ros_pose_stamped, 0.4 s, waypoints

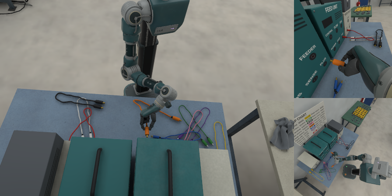R 553 -222 132, 64 -19 -74, -29 -96 0, 5, tips 16 33 124, 15 63 125, 7 45 62, -10 43 56, -22 42 51. Base. Camera 869 -408 1108, -44 22 -87, 31 95 8
pose: {position: {x: 0.5533, y: -0.2217, z: 0.1317}, orientation: {x: 0.924, y: -0.137, z: 0.354, w: 0.052}}
gripper: {position: 0.0054}
thumb: {thumb_x: 0.0156, thumb_y: 0.0333, thumb_z: 0.1239}
index: {index_x: 0.0153, index_y: 0.0627, index_z: 0.1249}
middle: {middle_x: 0.0068, middle_y: 0.0448, middle_z: 0.0624}
ring: {ring_x: -0.0100, ring_y: 0.0430, ring_z: 0.0558}
little: {little_x: -0.0219, little_y: 0.0418, little_z: 0.0511}
base: {forward: 0.0000, left: 0.0000, turn_left: 0.000}

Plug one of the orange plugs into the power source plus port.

pose: {position: {x: 0.5807, y: -0.2312, z: 0.0767}, orientation: {x: 0.934, y: -0.167, z: 0.310, w: 0.052}}
gripper: {position: 0.0000}
thumb: {thumb_x: 0.0202, thumb_y: 0.0654, thumb_z: 0.1088}
index: {index_x: 0.0214, index_y: 0.0314, index_z: 0.1098}
middle: {middle_x: 0.0068, middle_y: 0.0443, middle_z: 0.0628}
ring: {ring_x: -0.0102, ring_y: 0.0433, ring_z: 0.0556}
little: {little_x: -0.0213, little_y: 0.0409, little_z: 0.0517}
base: {forward: 0.0001, left: 0.0000, turn_left: 0.000}
